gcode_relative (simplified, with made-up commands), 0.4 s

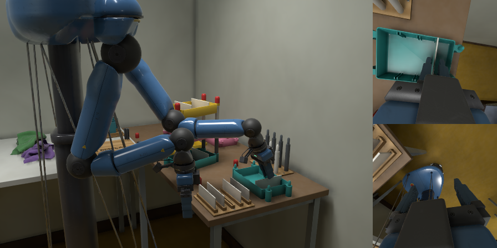R 263 -248 97, 7 -1 -100, -17 -99 0, 94. L 634 -18 78, 39 9 -91, 23 -97 1, 20. Base. Camera 109 -1200 636, 15 95 -27, 99 -16 -1

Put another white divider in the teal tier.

T2 G91 G1 X-38.8 Y-9.5 Z11.0 A-0.1 B-0.1 C-14.7 S20.0
